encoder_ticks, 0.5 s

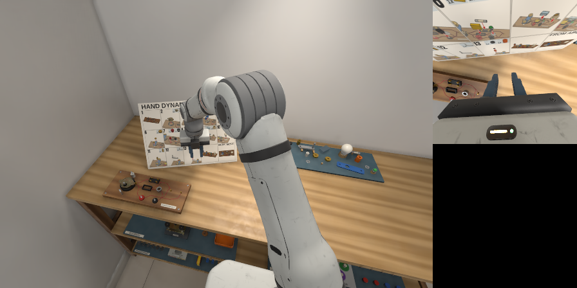R joints -39 40 89 0 50 20, 523 377 116, 0 1 -100, 33 -95 0, 29. Torso joints 556. Base. Camera 3 169 730, 69 16 -71, 23 -97 0
1603,2506,3066,2050,2615,2275,29,556,0,0,2048

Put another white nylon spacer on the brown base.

1748,2482,3124,2048,2587,2055,29,556,0,0,2048
